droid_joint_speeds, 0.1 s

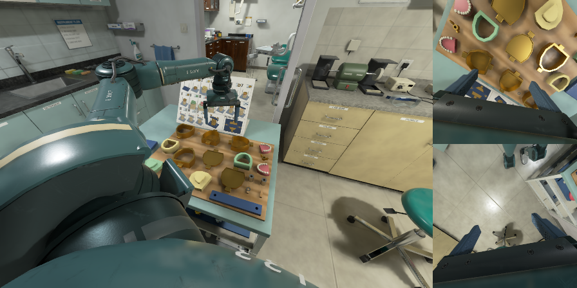R joints -20 138 36 111 -46 80 -139, 384 -244 326, 0 0 -100, 0 100 0, 110. L joints 112 74 -111 88 -84 90 -112, 446 472 179, 0 -1 -100, -82 57 -1, 110. Torso joints 437. Base. Head 50 40. Camera 83 65 514, 49 59 -65, 77 -64 0

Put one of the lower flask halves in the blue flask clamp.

[0.00, -0.01, -0.01, 0.02, -0.01, -0.01, 0.01, 0.00, -0.09, -0.04, -0.49, -0.63, 0.12, -0.54, -0.22, 0.00, 0.005, 0.000, 0.000, 0.00, 0.00, 0.00]
